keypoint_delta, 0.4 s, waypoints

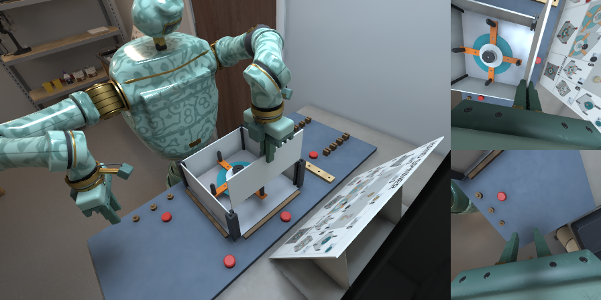R -339 453 332, 0 100 0, 31 0 -95, 30. L 54 398 425, 0 100 0, 61 0 -79, 3. Base. Camera 1452, -9 65 76, 99 13 0

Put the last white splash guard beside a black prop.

R500500500501499500501499500 L501508500496501504502501496 B500500500
